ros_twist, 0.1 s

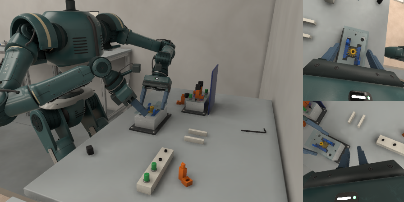R 466 -131 116, 45 46 -76, 71 -70 0, 24. L 419 15 78, 8 -61 -79, -99 -13 0, 83. Base. Camera 869 -778 438, -46 81 -35, 87 50 1

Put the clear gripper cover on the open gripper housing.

right_twist: {linear: {x: 0.000, y: 0.000, z: 0.000}, angular: {x: 0.00, y: 0.00, z: 0.00}}
right_gripper: {position: 0.024}
left_twist: {linear: {x: 0.003, y: 0.002, z: -0.023}, angular: {x: 0.00, y: 0.00, z: 0.00}}
left_gripper: {position: 0.073}
cmd_vel: {linear: {x: 0.000, y: 0.000}, angular: {z: 0.00}}
